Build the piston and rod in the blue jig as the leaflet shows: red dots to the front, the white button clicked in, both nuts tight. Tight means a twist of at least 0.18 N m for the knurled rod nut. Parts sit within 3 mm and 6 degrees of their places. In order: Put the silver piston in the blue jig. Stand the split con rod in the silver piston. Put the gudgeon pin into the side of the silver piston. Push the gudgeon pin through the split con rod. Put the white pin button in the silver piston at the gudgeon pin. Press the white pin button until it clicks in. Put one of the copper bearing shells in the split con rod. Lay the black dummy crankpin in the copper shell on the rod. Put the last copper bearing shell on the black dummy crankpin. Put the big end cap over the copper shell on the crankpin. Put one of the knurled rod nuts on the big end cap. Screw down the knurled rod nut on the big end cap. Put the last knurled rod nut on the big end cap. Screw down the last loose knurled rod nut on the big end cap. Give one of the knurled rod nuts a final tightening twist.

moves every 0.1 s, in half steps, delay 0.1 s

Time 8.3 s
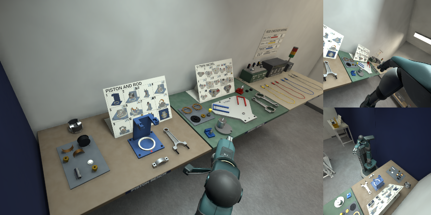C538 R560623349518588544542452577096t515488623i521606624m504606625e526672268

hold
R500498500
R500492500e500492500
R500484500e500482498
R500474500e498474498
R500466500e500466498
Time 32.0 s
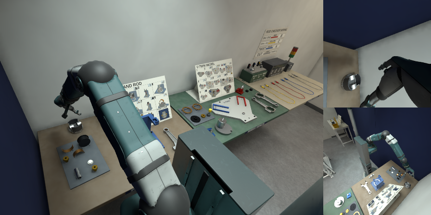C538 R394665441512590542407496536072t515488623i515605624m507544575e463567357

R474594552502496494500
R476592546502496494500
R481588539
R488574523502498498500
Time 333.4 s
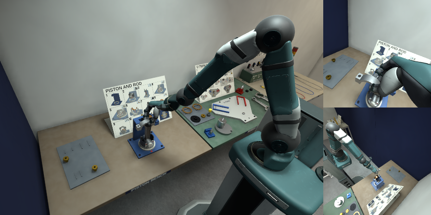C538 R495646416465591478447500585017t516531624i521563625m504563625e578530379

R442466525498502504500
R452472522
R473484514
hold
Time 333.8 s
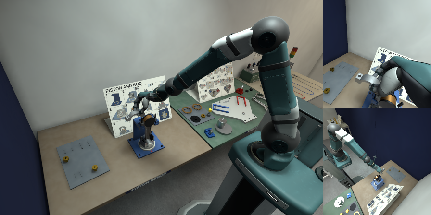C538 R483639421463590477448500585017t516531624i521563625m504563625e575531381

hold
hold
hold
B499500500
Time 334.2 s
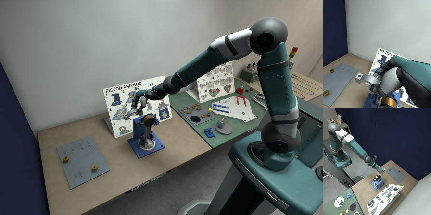C538 R483639421463590477448500585017t516531624i521563625m504563625e575531381

B490500500
B475500500
R506496502 B461500500
B455500500
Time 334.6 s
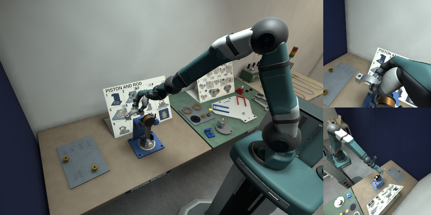C538 R488640425463590477448500585017t516531624i521563625m504563625e583531385

B457500500
B469500500
B486500500
hold
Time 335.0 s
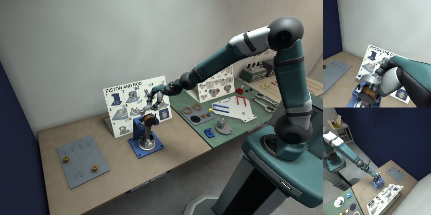C538 R502639434463590477448500585017t516531624i521563625m504563625e594531392

hold
hold
hold
hold
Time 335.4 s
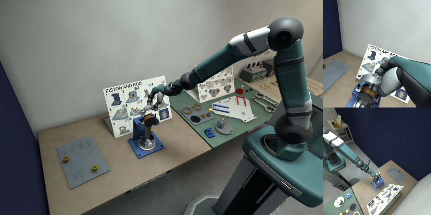C538 R502639433463590477448500585017t516531624i521563625m504563625e594531392

hold
R498506498
R500512498
R500520498500500502500
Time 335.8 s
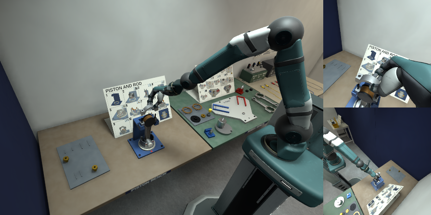C538 R502640433463590477448500585017t516531624i521563625m504563625e593532393

R498524498
R500516500
hold
hold
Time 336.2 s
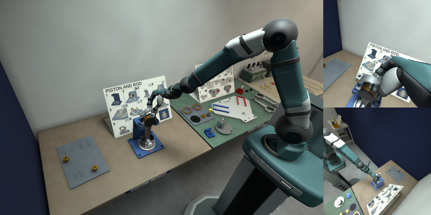C538 R501644433462590477448500585017t516531624i521563625m504563625e591533394

hold
R500506500502498500500
R500512500502498498500
R500516500
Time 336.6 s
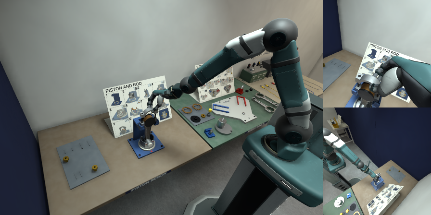C538 R502645433463590478447499585017t516531624i521563625m504563625e591534394

R500516500
R500516500
R502514500
R502516500
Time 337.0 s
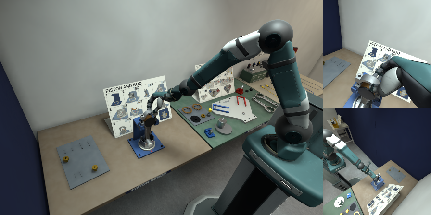C538 R501648433463590478447499585017t516531624i521563625m504563625e589535395

R500516498
R500516498
R500514500
hold
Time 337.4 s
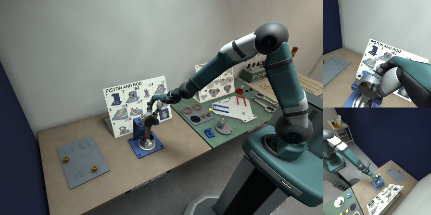C538 R502652433463590478447499585017t516531624i521563625m504563625e587537396

hold
hold
R500502498t501511497i499493498m501496499
Rt500504499i500497499m500499499
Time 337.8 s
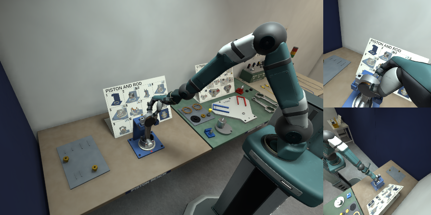C538 R502652433463590478447499585017t516531624i521563625m504563624e586537396

Rt500499500i500501500m500501500
Rt500497500i500503500m499503500
Rt500495500i500505500m500505501
Rt500492500i500508500m500509501
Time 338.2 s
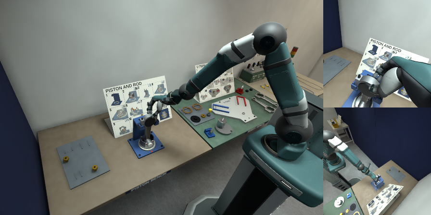C538 R502652433463590478447499585024t516527624i521566625m504565624e586537396

Rt500494500i500506500m500510501
hold
Rm500501500
hold
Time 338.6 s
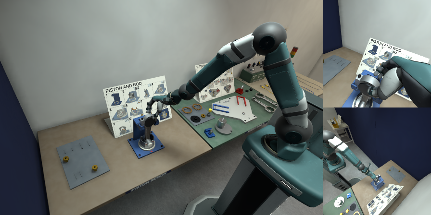C538 R502653433463590478447499585036t515521624i521572625m504573625e586537396

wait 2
R500496500
R500480500
R500466500
R500474500
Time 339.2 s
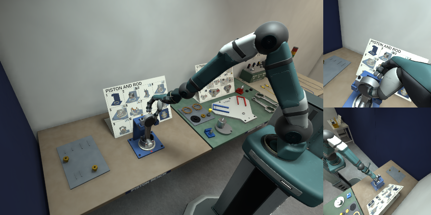C538 R502649433463590478447499585036t515521624i521572625m504573625e589535395

R500490500
hold
hold
hold
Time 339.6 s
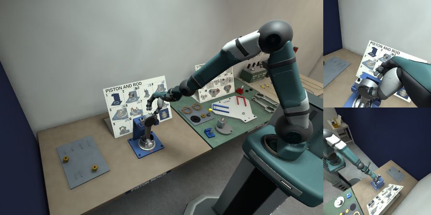C538 R502648433463590478447499585036t515521624i521572625m504573625e589535395

Rt499496501i499505502m500495498
Rt500486502i498516502m501481487
Rt500476501i496523501m502474470
Rt500476499i495526497m502478461
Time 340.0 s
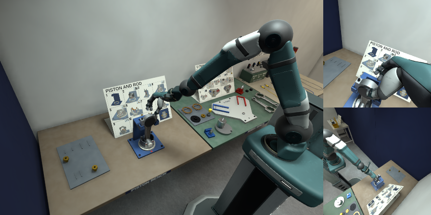C538 R502648433463590478447499585048t515507626i519588627m505553609e589535395

Rt500480497m502490469
Ri498509497
Rm500499493
Rm500500495
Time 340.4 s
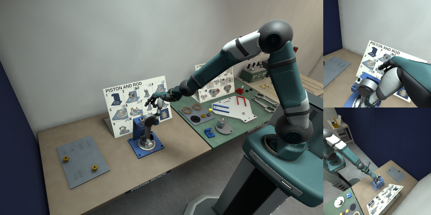C538 R502648433463590478447499585071t515488623i515605624m506543578e589535395

hold
hold
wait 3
R496500498502498500500t500501500i500498501
R473506484502492498500t500511501i500482502
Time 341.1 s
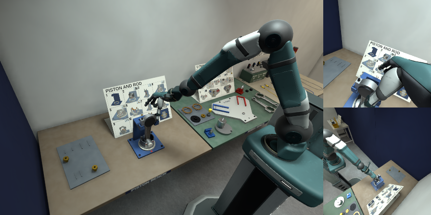C538 R501648433463590478447499585072t515488623i515606624m506543574e589535395

R449514466504484498500t500516501
R428526450506478496500t500515501i500487500
R416534443506476496500t500513500i500490500
R413540439504478498500t500513500i500488500
